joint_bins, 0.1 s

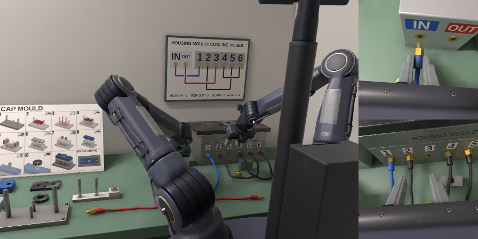R joints -5 19 16 117 99 -33 80, 517 -139 137, 66 -1 -75, -2 -100 0, 39. L joints 18 42 43 114 68 -49 95, 554 116 62, 68 -1 -73, -1 -100 0, 14. Torso joints 528. Base. Camera -525 389 526, 93 -26 -25, -26 -97 4

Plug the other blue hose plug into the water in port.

128 128 128 128 128 128 128 92 128 129 128 126 129 128 127 1 128 128 128 128
